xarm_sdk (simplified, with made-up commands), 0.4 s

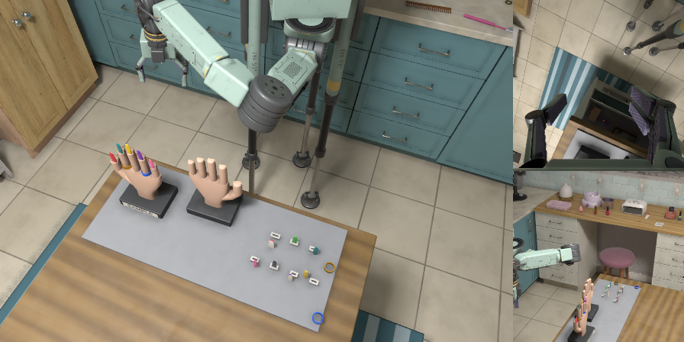R 273 -400 131, -3 -8 -100, -1 100 -8, 100. Camera 1144 -201 919, -57 4 -82, 6 100 1
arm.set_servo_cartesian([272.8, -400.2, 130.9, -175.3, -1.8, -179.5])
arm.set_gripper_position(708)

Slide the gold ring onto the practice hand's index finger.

arm.set_servo_cartesian([343.1, -328.5, 133.7, -166.6, 2.4, -167.7])
arm.set_gripper_position(296)
